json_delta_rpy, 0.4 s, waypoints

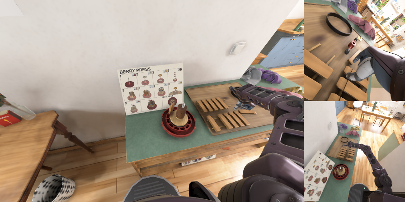R 428 -654 860, 0 0 -100, 1 -100 0, 23, tips 13 15 105, 13 64 106, 6 36 62, -8 34 55, -18 33 50. Base. Camera 128 -19 1381, 67 -13 -73, -19 -98 0

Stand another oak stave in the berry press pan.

{"arm": {"position": {"x": 3.7, "y": -6.2, "z": -31.8}, "rotation": {"roll": -0.5, "pitch": 0.1, "yaw": -0.6}, "thumb": {"thumb_x": 0.3, "thumb_y": 0.3, "thumb_z": 0.0}, "index": {"index_x": 0.0, "index_y": 0.3, "index_z": 0.0}, "middle": {"middle_x": 0.0, "middle_y": 0.0, "middle_z": 0.1}, "ring": {"ring_x": 0.0, "ring_y": 0.0, "ring_z": -0.1}, "little": {"little_x": -0.6, "little_y": -0.1, "little_z": 0.1}}}
